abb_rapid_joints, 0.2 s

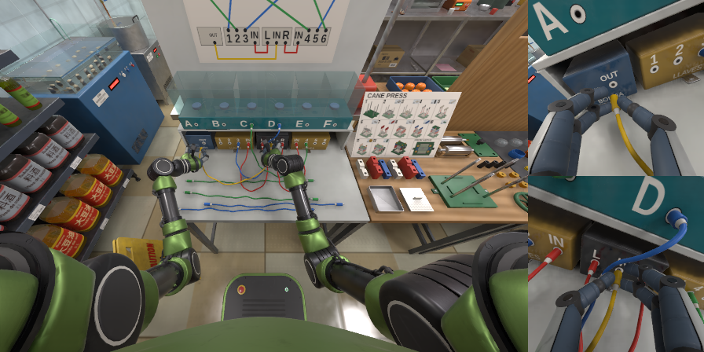R joints -17 12 105 25 -63 59, 699 -31 902, 94 -1 -35, 14 -91 40, 8, tips 0 -10 145, 12 20 146, -12 11 145. L joints 21 11 103 52 -84 27, 687 302 887, 94 -4 -34, -19 -90 -40, 8, tips 0 10 145, 12 -19 147, -12 -11 146. Torso joints 508. Base. Head 0 55. Camera 106 1 1503, 57 0 -82, 0 -100 0
T_ROB_R: MoveAbsJ [-16.9,11.6,104.9,24.6,-62.9,58.8], vmax, fine, tool0;
T_ROB_R: g_MoveTo 7.7;
T_ROB_R: Set_thumb [0.0,-9.7,145.0];
T_ROB_R: Set_index [11.5,19.5,146.2];
T_ROB_R: Set_middle [-11.5,10.7,144.9];
T_ROB_L: MoveAbsJ [20.6,10.8,103.0,52.2,-83.6,26.8], vmax, fine, tool0;
T_ROB_L: g_MoveTo 8.0;
T_ROB_L: Set_thumb [0.0,10.1,145.4];
T_ROB_L: Set_index [11.5,-19.3,146.9];
T_ROB_L: Set_middle [-11.5,-10.7,145.8];
Set_torso [508.1];
Set_base [0.0,0.0,0.0];
Set_head [-0.1,54.9];

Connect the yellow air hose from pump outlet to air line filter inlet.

T_ROB_R: MoveAbsJ [-15.8,11.6,101.3,26.4,-60.2,56.1], vmax, fine, tool0;
T_ROB_R: g_MoveTo 0.0;
T_ROB_R: Set_thumb [0.0,2.9,139.3];
T_ROB_R: Set_index [11.5,19.6,146.1];
T_ROB_R: Set_middle [-11.5,-8.5,135.7];
T_ROB_L: MoveAbsJ [19.7,13.3,98.3,51.9,-81.6,25.6], vmax, fine, tool0;
T_ROB_L: g_MoveTo 0.0;
T_ROB_L: Set_thumb [0.0,-1.4,140.3];
T_ROB_L: Set_index [11.5,-19.4,146.8];
T_ROB_L: Set_middle [-11.5,9.6,135.9];
Set_base [-0.1,0.0,0.0];
